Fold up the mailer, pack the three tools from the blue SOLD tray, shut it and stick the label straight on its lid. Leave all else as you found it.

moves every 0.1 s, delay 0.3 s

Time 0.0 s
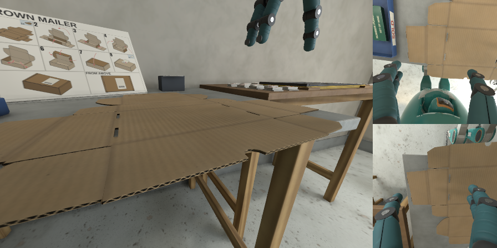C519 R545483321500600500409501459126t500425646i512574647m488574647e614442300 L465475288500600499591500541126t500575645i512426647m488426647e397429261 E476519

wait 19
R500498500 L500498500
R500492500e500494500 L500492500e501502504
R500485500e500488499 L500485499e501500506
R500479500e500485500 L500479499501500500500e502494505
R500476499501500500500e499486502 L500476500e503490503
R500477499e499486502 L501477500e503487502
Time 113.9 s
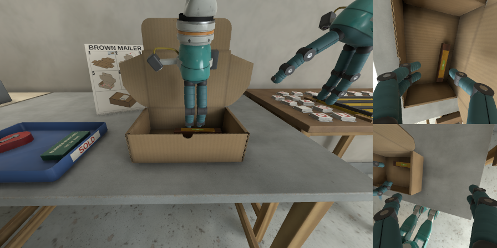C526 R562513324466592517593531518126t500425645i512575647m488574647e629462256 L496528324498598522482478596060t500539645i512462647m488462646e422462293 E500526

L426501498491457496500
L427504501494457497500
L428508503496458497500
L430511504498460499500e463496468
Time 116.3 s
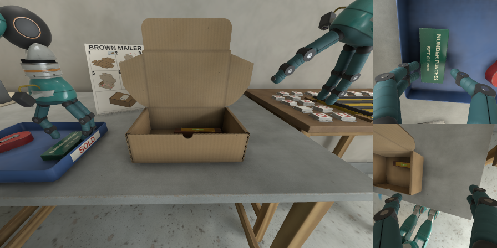C526 R562513324466592517593531518126t500425645i512575647m488574647e629462256 L420548329500600500400500493061t500540645i512462647m488461646e381469269 E500526

Lt500496500i500504500m500504500
Lt500495500i500505500m500505500
Li500505500m500505500
Lt500495500i500505500m500505500
Lt500495500i500505500m500505500
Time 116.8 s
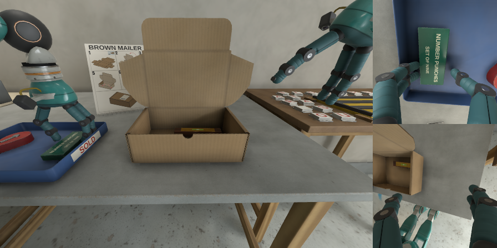C526 R563513324466592517593531518126t500425645i512575647m488574647e629462256 L421548329500600500400500493058t500539645i512463647m488463646e381469269 E500526

Li500500499m500505500
Lt500495500i500499500m500505500
L500500500t500498500i500503500m500502500
Lt500492499i500508499m500506499
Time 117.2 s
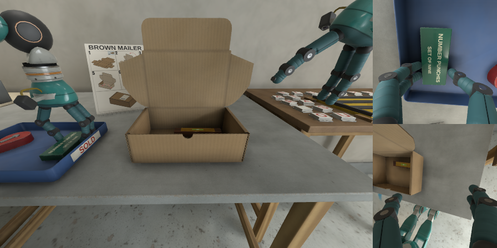C526 R562513324466592517593531518126t500425645i512575647m488574647e629462256 L421548329500600500400500493048t500533645i512468647m488468647e381469269 E500526

Lt500486497i500512498m500511498
Lt500484496i500512497m500512497
Lt500484495i500513497m500513497
hold
Lt500484496m500513497
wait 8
L500483500
L503466499500499500500
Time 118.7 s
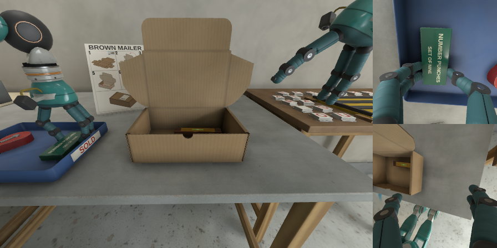C526 R562513324466592517593531518126t500425645i512575647m488574647e629462256 L421548329500600500400500493044t500531645i512469646m488470647e381469269 E500526

L521457496500498500500
L540460490500497500500
L557469487500497500500e517488517
L565480487500497500500e526493524
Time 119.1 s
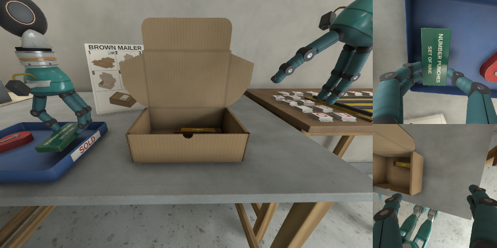C526 R562513324466592517593531518126t500425645i512575647m488574647e629462256 L424537328500600500400500491044t500531645i512469647m488470646e381464269 E500526

L570488491499497500500e536499530
L570491499499497500500e544501532
L569496510499497499500
L566502520500497499500
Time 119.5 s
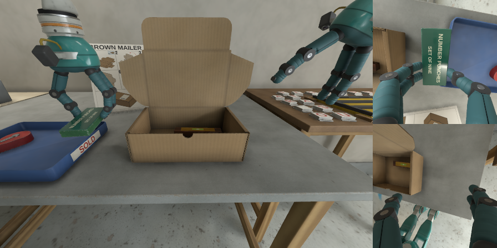C526 R562513324466592517593531518126t500425645i512575647m488574647e629462256 L450527324499600500401500487044t500531645i512469647m488470646e392461279 E500526

L554518521
L539535516500499500500
L519542509
L505538504
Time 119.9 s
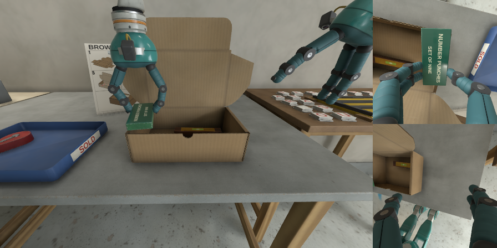C526 R562513324466592517593531518126t500425645i512575647m488574647e629462256 L478529330500600500401500483044t500531645i512469647m488470646e414464291 E500526

L499530501
L499521500
L498512500
hold
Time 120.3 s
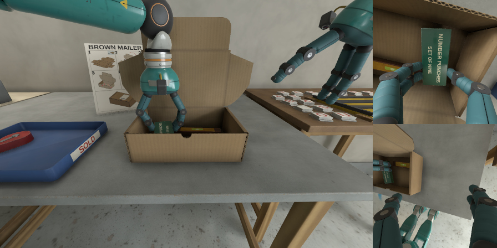C526 R562512324466592517593531518126t500425645i512575647m488574647e629462256 L483545333500600500402500483044t500531645i512469646m488470646e422473293 E500526

hold
hold
L498502500499501503500
L499496499499503506500
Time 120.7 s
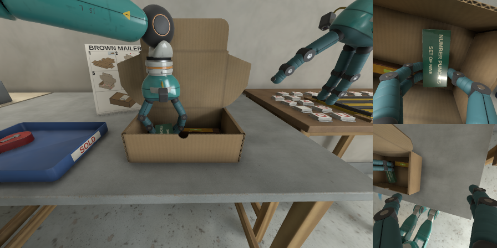C526 R563513324466592517593531518126t500425645i512575647m488574647e629462256 L484545333500600501401500483044t500532646i512471646m488471645e422474293 E500526

L498494497499506509500
L496493495499508512500
L497495493499508511500i500513498
L497499493499506508500
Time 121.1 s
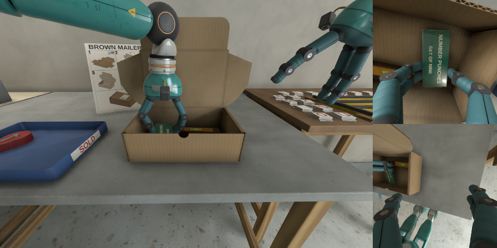C526 R562513324466592517593531518126t500425645i512575647m488574647e629462256 L483544332492600500401492487045t500532646i512470646m488470646e425472294 E500526

L498503496499503505500
L499506499
L500507501
L500505503
